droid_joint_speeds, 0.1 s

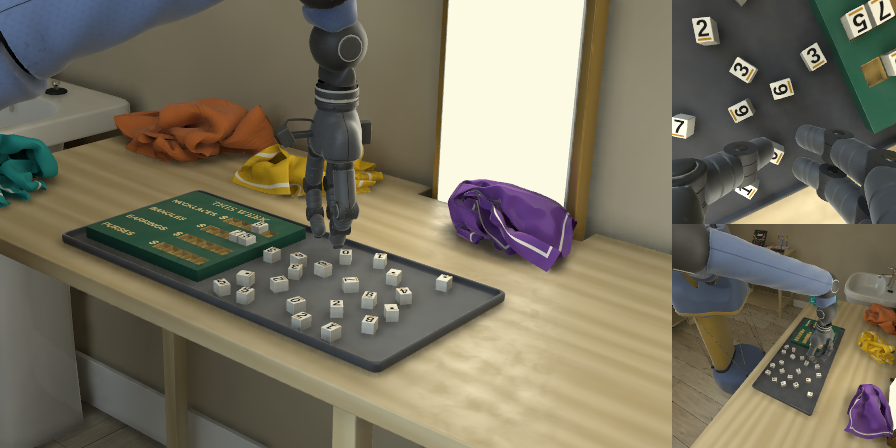R joints -37 121 23 113 -63 16 99, 644 -534 57, 1 1 -100, 83 56 1, 17, tips 0 -20 177, 15 19 178, -15 19 178. Torso joints 578. Base. Camera -770 -946 629, 90 26 -36, 28 -96 2

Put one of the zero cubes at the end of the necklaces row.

[0.01, -0.01, -0.02, -0.01, -0.01, 0.00, -0.03, 0.89, 0.000, 0.000, 0.000, 0.000, 0.000, 0.000, 0.000, 0.000, 0.000, 0.000, 0.000, 0.000, 0.00]
